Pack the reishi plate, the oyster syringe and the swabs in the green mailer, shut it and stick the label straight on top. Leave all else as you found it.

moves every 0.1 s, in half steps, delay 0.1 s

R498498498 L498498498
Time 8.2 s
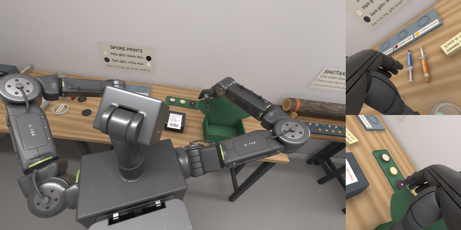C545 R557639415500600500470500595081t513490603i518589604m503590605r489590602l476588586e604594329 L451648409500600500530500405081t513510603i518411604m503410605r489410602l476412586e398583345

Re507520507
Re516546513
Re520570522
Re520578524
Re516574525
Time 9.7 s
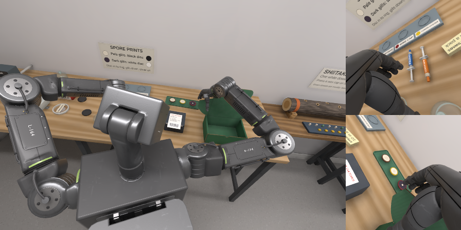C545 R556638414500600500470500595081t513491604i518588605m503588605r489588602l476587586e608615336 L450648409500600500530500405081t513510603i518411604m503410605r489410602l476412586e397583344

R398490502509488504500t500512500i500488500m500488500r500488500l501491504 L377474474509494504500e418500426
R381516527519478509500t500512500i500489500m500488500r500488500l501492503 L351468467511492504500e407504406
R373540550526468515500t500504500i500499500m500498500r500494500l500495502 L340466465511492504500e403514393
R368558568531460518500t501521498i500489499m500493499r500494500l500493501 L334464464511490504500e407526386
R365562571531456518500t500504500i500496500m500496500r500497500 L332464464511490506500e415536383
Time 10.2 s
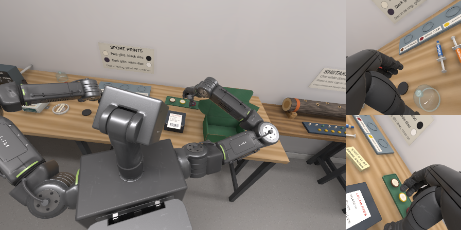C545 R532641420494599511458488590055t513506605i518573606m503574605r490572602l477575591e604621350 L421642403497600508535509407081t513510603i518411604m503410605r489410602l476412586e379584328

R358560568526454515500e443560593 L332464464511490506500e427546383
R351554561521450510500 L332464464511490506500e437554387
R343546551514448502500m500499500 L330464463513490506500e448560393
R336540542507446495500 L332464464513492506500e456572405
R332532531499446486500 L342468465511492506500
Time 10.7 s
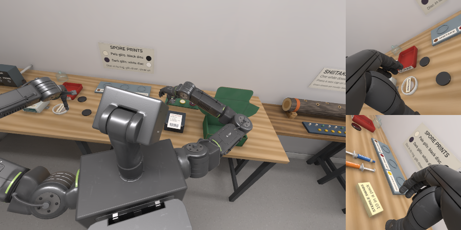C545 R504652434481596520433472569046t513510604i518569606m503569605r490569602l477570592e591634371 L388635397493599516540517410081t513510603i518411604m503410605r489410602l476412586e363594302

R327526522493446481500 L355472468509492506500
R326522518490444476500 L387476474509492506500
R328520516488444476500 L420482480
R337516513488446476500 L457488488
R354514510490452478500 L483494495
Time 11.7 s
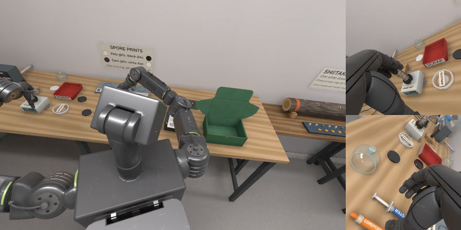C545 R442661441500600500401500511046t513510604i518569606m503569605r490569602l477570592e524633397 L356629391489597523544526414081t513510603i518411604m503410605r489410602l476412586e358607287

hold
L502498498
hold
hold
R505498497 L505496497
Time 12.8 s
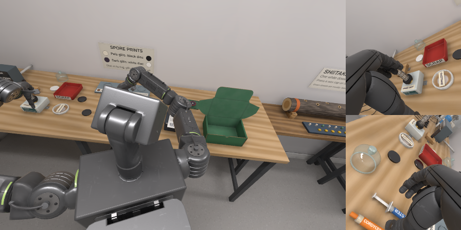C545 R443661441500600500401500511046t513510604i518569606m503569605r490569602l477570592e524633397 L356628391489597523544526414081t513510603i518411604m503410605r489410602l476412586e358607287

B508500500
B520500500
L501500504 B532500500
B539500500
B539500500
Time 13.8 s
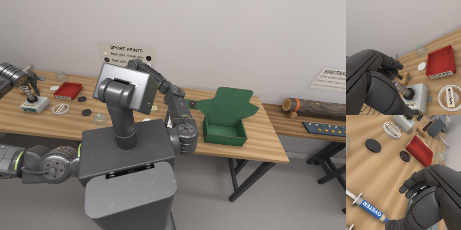C545 R436661461500600500401500511046t513510604i518569606m503569605r490569602l477570592e518633417 L350628411489597523544525414081t513510603i518411604m503410605r489410602l476412586e351607307

hold
hold
hold
hold
hold
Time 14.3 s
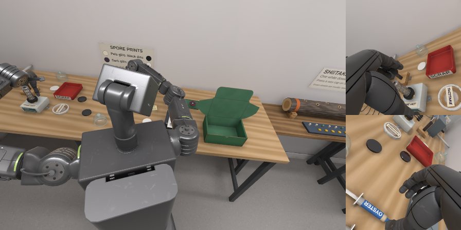C545 R436661461500600500401500511046t513510604i518569606m503569605r490569602l477570592e517633417 L350628411489597523544525414081t513510603i518411604m503410605r489410602l476412586e352607308

hold
hold
hold
R501520504
R499544508
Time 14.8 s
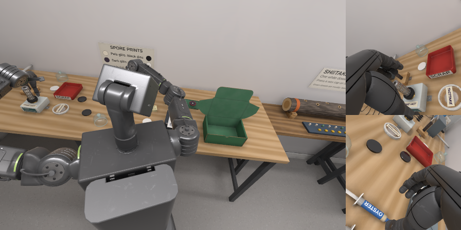C545 R436661461500600500401500511046t513510604i518569606m503569605r490569602l477570592e517633417 L350628411489597523544525414081t513510603i518411604m503410605r489410602l476412586e352607307

R491574503
R485592495500498502500
R484586487
R488568486
R494538489
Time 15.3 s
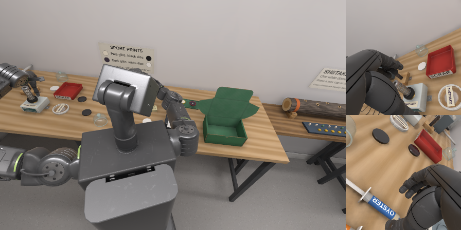C545 R434677461500600500400500510046t513510604i518569606m503569605r490569602l477570592e515640415 L350628411489597523544525414081t513510603i518411604m503410605r489410602l476412586e352607307

hold
hold
hold
R496510491t500503500i500497500m500497500r500497500l500497500
R491522484500502500500t500505500i500495500m500495500r500495500l500495500
R487536481t500505500m500495500r500495500l500495500
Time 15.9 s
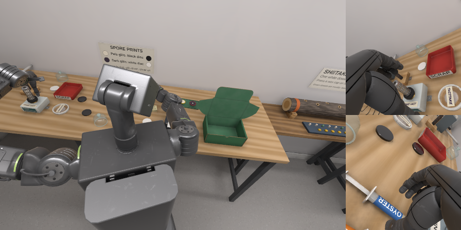C545 R433681460500600500400500510045t513510604i518568606m503568605r490569602l477570592e515643414 L350628411489597523544526414081t513510603i518411604m503410605r489410602l476412586e352607307

R489542484t500505500i500495500m500495500r500495500l500495500
R494542489t500504500i500494500m500495500r500495500l500495500
R499536494t500504500i500494500m500495500r500495500l500495500
R503524496t500504500i500494500m500495500r500495500l500495500
Rt500504500i500494500m500495500r500495500l500495500
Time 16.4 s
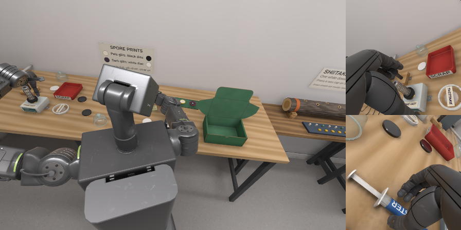C545 R430689457500600500401500510031t513517605i518560606m503561605r490561602l477562592e513648413 L350628411489597523544526414081t513510603i518411604m503410605r489410602l476412586e352607307

Rt500504500i500494500m500495500r500495500l500495500
Rt500505500i500494500m500495500r500495500l500495500
Rt500505500i500494500m500495500r500495500l500495500
Rt500505500i500494500m500495500r500495500l500495500
Rt499500500i500498500m500495500r500494500l500495500
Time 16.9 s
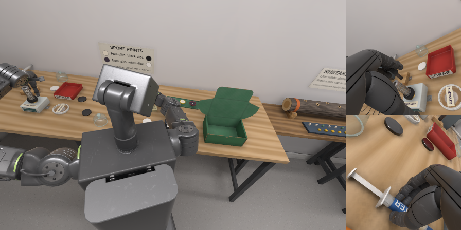C545 R430691457500600500401500511016t513523605i518551606m504552605r490553602l477554592e513649413 L350628411489597523544526414081t513510603i518411604m503410605r489410602l476412586e352607307

Rt500504499i500496499m500499500r500492500l500493500
Rt500509498i500495498m500500499r500494500
Rt501514497i500494498m500500499r500498499
Rt501514496m500499499r500498499
Rt500513496
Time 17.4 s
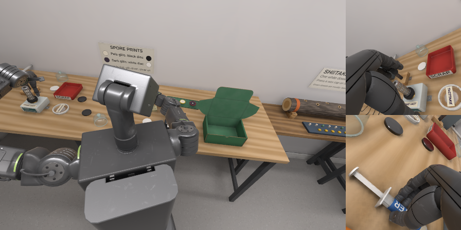C545 R430691457500600500401500510014t513523605i518549606m503550605r489547603l476545592e513648413 L350628411489597523544526414081t513510603i518411604m503410605r489410602l476412586e352607307

Rt500511496i499493497
Rt500510497
hold
hold
R502476498 L516510511498512502500
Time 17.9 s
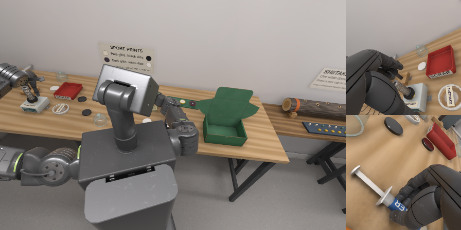C545 R430691457500600500401500510013t513524604i518549606m503550605r489548603l476545592e513648413 L350628411489597523544526414081t513510603i518411604m503410605r489410602l476412586e352607307

R502452498e503472509 L530526524496528501500
R503416496 L551546544491550503500
R506394489 L569562559487566502500
R517380462500504500500t499511497i500493498r501497499 L581574571486578501500
R531380430500506500500 L585580578486584501500
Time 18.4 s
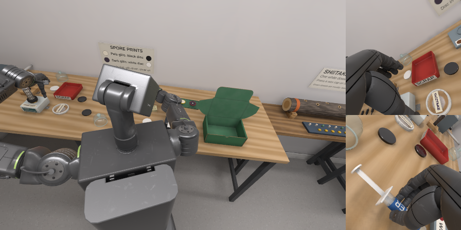C545 R430680456500600500401500511013t513524604i517549606m503550605r489547603l477545592e515643415 L357635417493598520521521405081t513510603i518411604m503410605r489410602l476412586e352606312

R546388401500510500500e587450516 L587582581486588501500
R556398380498512500500e596440511 L589580581486588501500
R564410367498514500500e597430505 L587578579486584501500
R570424358498518500500e594422499 L582572574487578502500
R575440353496522499500e589420490 L569560559492564501500
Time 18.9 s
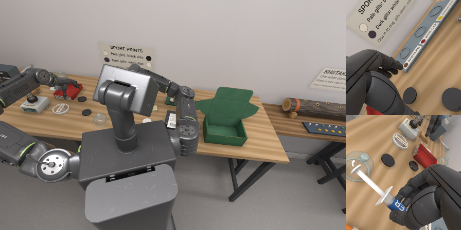C545 R438658439500600501401500517013t513524604i518549606m503550605r489547603l477545592e532631417 L374651433500599510465510407081t513510603i518411604m503410605r489410602l476412586e356608336

R579454352496526499500e584418483 L552544540494546499500
R578464358496526499500e571420478 L531524522498526500500
R574474371496524499500e558422474
R559482399496520499500e541430475
R542488426498514500500e526446480 L500498498500500500500
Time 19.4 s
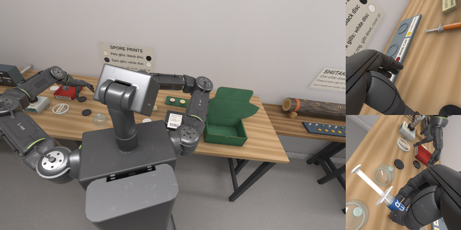C545 R455646406499600501407499536013t513524604i518549606m503550605r489547603l477545592e550613414 L385662443503600503432504427081t513510603i518411604m503410605r489410602l476412586e363614352

R524494458498508498500r500496498e512464488 L500498498
hold
hold
R502498498498500500500
hold
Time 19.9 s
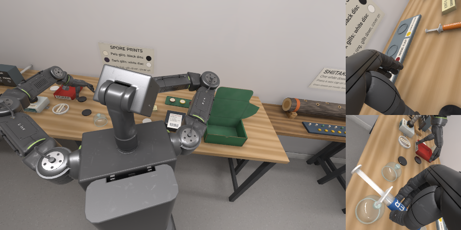C545 R460644397500600500409500542013t513524604i518549606m503550605r489547603l477545592e553606411 L385662443503600503432504427081t513510603i518411604m503410605r489410602l476412586e364614353

Rt498510498
hold
B500498495
B501494486
B502489476
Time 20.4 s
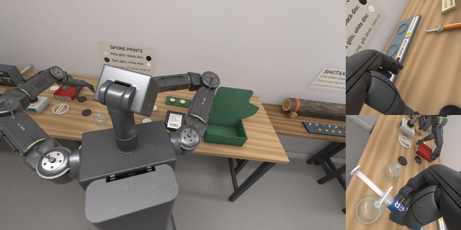C545 R461644397500600500409500542013t513523605i518549606m503549605r489547602l477545592e554606411 L386662444503600503432504427081t513510603i518411604m503410605r489410602l476412586e364614353

B503485467
B504481458
B504477449
B504474441
R503498496 B504471435
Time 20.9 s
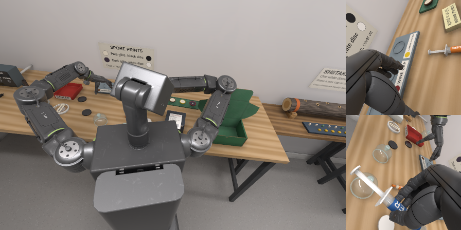C545 R481644403500600500416500554013t513523605i518549606m503549605r489547602l477545592e575606404 L413662459503600503423504437081t513510603i518411604m503410605r489410602l476412586e379614372

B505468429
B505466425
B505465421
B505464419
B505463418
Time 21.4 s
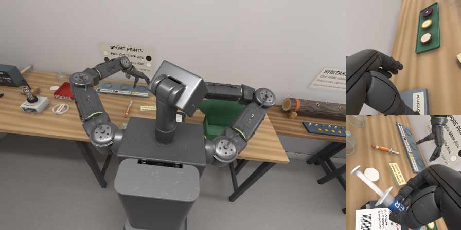C545 R522644407500600500433500574013t513523605i518549606m503549605r489547602l477545592e613606382 L471662479504600502409504459081t513510603i518411604m503410605r489410602l476412586e415614404

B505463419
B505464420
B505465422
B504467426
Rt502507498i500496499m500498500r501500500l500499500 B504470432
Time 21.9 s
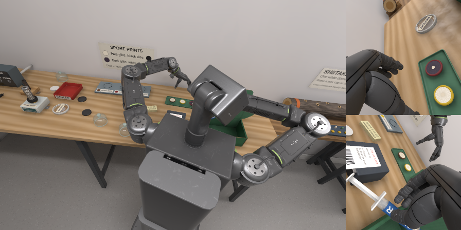C545 R568644397500600500458500591005t512529604i518545604m503549605r489545602l477545592e647606347 L541662481504600500401504488081t513510603i518411604m503410605r489410602l476412586e465614426

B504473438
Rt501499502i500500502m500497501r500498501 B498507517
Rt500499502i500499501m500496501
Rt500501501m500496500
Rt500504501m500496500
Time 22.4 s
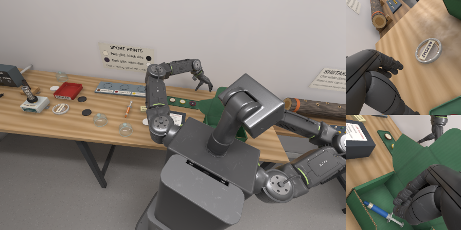C545 R584644391498600501466499594000t512533604i518543606m503546605r490543602l476544592e654605338 L563661476502600501400502497081t513510603i518411604m503410605r489410602l476412586e479614430

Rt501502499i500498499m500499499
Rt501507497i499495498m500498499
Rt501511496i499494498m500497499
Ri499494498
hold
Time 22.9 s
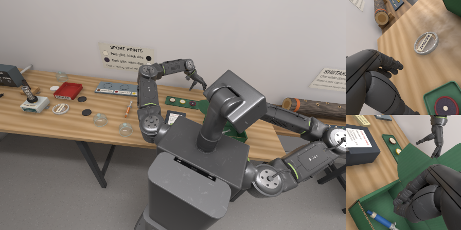C545 R580644391499600500465499594000t512535604i518542605m503542605r490542602l476544592e654606336 L560661477503600501400503496081t513510603i518411604m503410605r489410602l476412586e478614429

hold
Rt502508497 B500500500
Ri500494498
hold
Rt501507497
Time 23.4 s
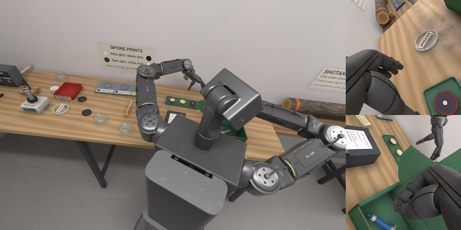C545 R578644392500600500465500594000t512537604i518543606m503542605r490542602l476544592e654606337 L557662478504600500400504496081t513510603i518411604m503410605r489410602l476412586e478614429

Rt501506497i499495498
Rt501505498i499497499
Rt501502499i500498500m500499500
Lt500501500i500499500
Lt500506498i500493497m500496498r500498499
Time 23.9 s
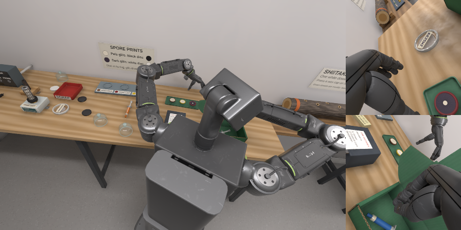C545 R578644392500600500465500594000t512536604i518543606m503542605r490542602l476544592e654606337 L557662478504600500400504496081t513510603i518411604m503410605r489410602l476412586e478614429

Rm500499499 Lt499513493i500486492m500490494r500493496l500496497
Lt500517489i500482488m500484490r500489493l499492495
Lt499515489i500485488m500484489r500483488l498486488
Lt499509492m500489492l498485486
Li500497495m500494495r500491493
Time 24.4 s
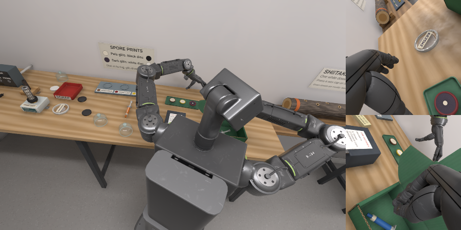C545 R578644392500600500465500594000t512534604i518541605m503541605r490542602l476544592e654606337 L557662478504600500400504496081t512527593i518394595m503395596r489398595l476406581e478614429

Li500498497l499495494
Li500499499
R504504501t500501499i500502500m500502500r500503500l500502501 L507500495t502497502m500501500r500503502l501502502
R509512506t500491500i501513502m500511501r499512501l498510502 L522502492t501492505i500505503m500504502r500503503
R518524513500498500500t500480501i500524502m500519502r500521501l500517501 L546506484t501498501i500502502m500502502r500502502
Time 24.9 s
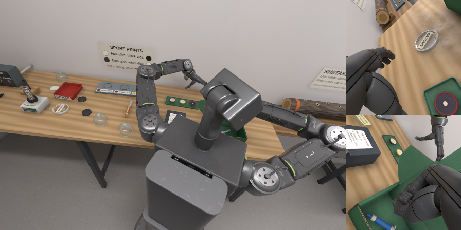C545 R578644393500600500465500594000t512534604i518541605m503542605r490543602l476545592e654606337 L558662478504600500400504496081t512530590i518390590m503390591r489391589l475396572e478614429

R529536521t501477500i500525501m500519500r500521500l501518500 L569510478500502500500t500496503i500503502m500502501r500501501
R537548529500496500500t500484500i499518499m500515500l501513499 L591514470t501484509i500509505m500505502
R546560537502496500500i499508498m500510499r500508499l501509499 L610516465t500500501i500501500m500501500e584502505
R550568539502496500500t500498500r500503499l501506499 L620518463502502500500t500493504i500505503m500503502e597504501
R550572539502496500500t501500500 L627520460t500509494i500496498m500498500e610510497
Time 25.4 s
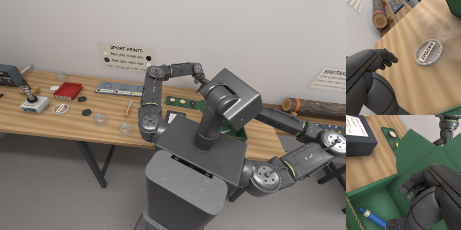C545 R586654399500600500463500593044t512511604i518568606m503566605r489567602l477567592e656613335 L575665473504600500400504497081t513520597i518397594m503395594r489393591l475397573e489615430

R541574534 L625524460500504498500e612516490
R528574525500498498500 L621530459
R512570514500498498500 L600542461
R501566506 L569558466
R496556501 L539562473
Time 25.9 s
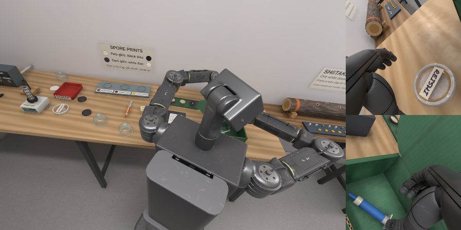C545 R593670405500600499461500592044t513511604i518568606m503568605r489568602l477570592e658622333 L601672465504600500400504499081t513527592i518394593m503393594r489393591l475397573e512618428

R494544499 L518554481
R494528499 L506536487
L501518492
hold
R498500498
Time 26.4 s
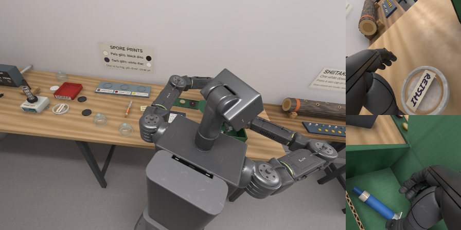C545 R592678406500600500461500592044t513511604i518568606m503568605r489568602l477570592e657627334 L605681462504600500400504499081t513527592i518394593m503393594r489393591l475397573e517624427

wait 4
R498498500 L496498499
hold
hold
L496498497
hold
hold
R494514501t500503500i500497499m500497500r500497500l500498500e497502508 L504510491t500499501i500501501m500502502r500503502
R489530502t500505500i500495499m500495500r500495500l500496500 L511522486t500497503i500503503m500505504r500505504l501502502
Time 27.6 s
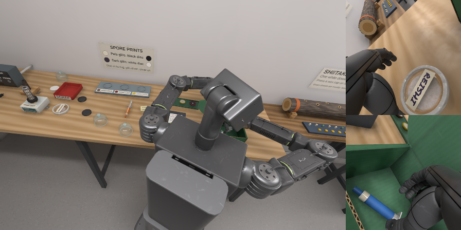C545 R592678406500600500461500592044t513511604i518568606m503568605r489568602l477570592e657627334 L605682462504600500400504499081t513527592i518394593m503393594r489393591l475397573e516624427

R489546504t500505500i500495500 L513536482r500505504
R491554503t500505500i500495500m500495500r500495500l500496500 L511544486t500497502i500504503m500505503r500505504
R494550501t500504500i500496500m500495500r500495500l500496500 L506544491t500498502i500505504m500505504r500505504l500501502
R494542499t500504500i500495500m500495500r500495500l500496500 L501536494t500498501i500505503m500505503r500505503l501501502
R496526499t500504500i500496500m500495500r500496500l500496500 L499522496t500498501i500506503m500505503r500506503l501502503
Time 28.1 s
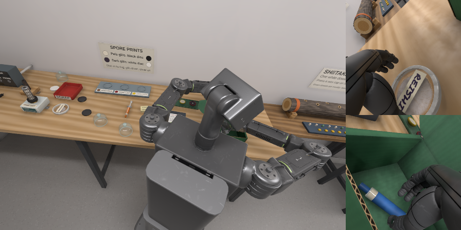C545 R591687407500600500461500592031t513517604i518561605m503561605r489561602l477564592e656632336 L607689459504600500400504499081t513524596i518399597m503400599r490400596l476399575e519628426

Rt500504500i500496500m500495500r500496500l500496500 Lt500497502i500506504m500505503r500506503l501504504
Rt500504500i500496500m500495500r500496500l500496500 L498502498t500496503i500504503m500505503r500505503l500505504
Rt500504500i500496500m500495500r500496500l500495500 Li500504503m500505503r500504503l500504504
Rt500504500i500496500m500495500r500496500l500495500 Lt500496502i500507503m500505502r500505502l500505504
Rt500504500i500495500m500495500r500496500l500495500 Lt500497502i500507503m500505502r500506501l500505504
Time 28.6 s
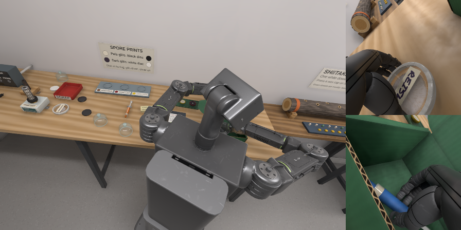C545 R590691407500600500461500592018t513523604i518555605m503553605r489554602l477558592e656634337 L608692459504600500400504499081t513519599i518406602m503407604r490408601l476405580e520630426

Rt499499500i500495500m501500500r500495500l500494500 Lt500496502i500502501m500505501r500506500
Ri500495500r500495500l500494500 Lt500495503m500504501r500505500l500505503
Rt500505499i500499499m500498499r500495500l500494500 Lt500498501m500505500r500505500l500505503
Rt501512497i500499499m500496499l500497500 Lt500495501i500504501m500501500r500501500l500506504
Rt501514497i500498499 Lt500490503i500506502m500502500r500501500
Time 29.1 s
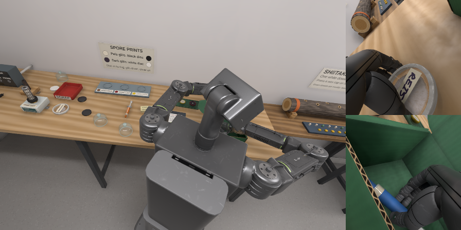C545 R590690407500600500461500592016t513522605i518550605m504551605r489547602l477549592e656634337 L608692459504600500400504499081t513516601i518409604m503412605r490416602l476412586e520630426

Ri500495498 Lt499488503r500501500
Rt499510497r501498499l500498499 Lt499490503m500504501r500503501
Rm500497499
Lt499492502i500506502
Lr500502500
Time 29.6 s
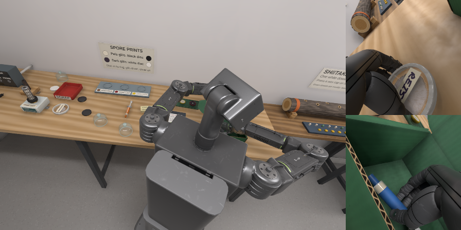C545 R590690407500600500461500592013t514525605i518551605m504549605r490546602l476547592e656634337 L608692459504600500400504499081t513513602i518410604m503412605r489415602l476416588e520630426

hold
hold
R500480498 L498478498
R498458498t498510497r500499500l501500500 L498456498t499493501i499507502r501504501e496468501
R499426496 L496422497
R497406491e507444495 L492398497
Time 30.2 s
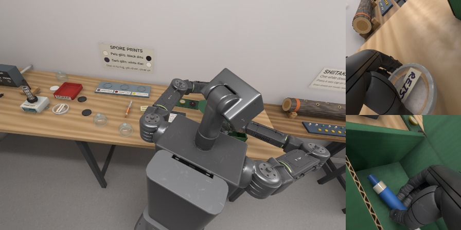C545 R591686407500600500461500592013t514525604i518551605m503549605r490546602l477547592e656632336 L608688459504600500400504499081t513512602i518410604m503411605r489415602l476416588e519628426

R500386488 L474380497
R511382486 L451372499500502500500t497494501r501503501
R546400480500502500500 L423370500e421422510
R588426475500504500500 L405372499
R625454470500506500500 L394374499500502502500
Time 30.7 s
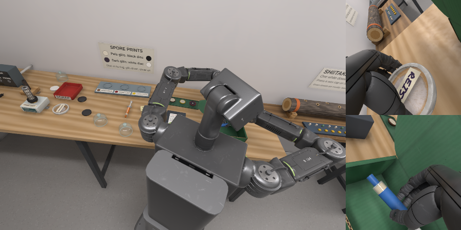C545 R595664404500600500461500592013t514525604i518551605m503549605r490547602l477547592e658620332 L599662459505600501400505499081t513512602i518410604m503411606r490415602l476416588e509613428

R644472467500508500500 L391376497500504502500
R650482466500508500500 L390378492e403450487
R650486468500508500500 L387382486498506500500e404454481
R638488470498508500500 L382392467498508500500
R621490473498508498500 L378406446498512502500
